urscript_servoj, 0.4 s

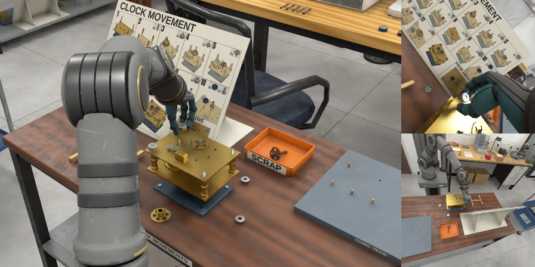R joints -44 25 -9 93 -24 32 46, 501 288 116, -2 -1 -100, 99 16 -2, 22, tips 13 21 104, 21 57 105, 5 55 105. Torso joints 531. Base. Camera -143 -296 702, 63 52 -57, 63 -78 -1
servoj([-0.7750, 0.4399, -0.1567, 1.6315, -0.4272, 0.5564, 0.7946])
rq_move(185)
set_thumb([0.013, 0.021, 0.104])
set_index([0.021, 0.057, 0.105])
set_middle([0.005, 0.055, 0.105])
set_torso([0.531])
set_base([0.000, 0.000, 0.0000])

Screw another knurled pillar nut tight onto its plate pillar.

servoj([0.0420, 0.5790, 0.6401, 1.5400, 0.0794, 0.5941, -0.7261])
rq_move(196)
set_thumb([0.013, 0.026, 0.103])
set_index([0.020, 0.055, 0.105])
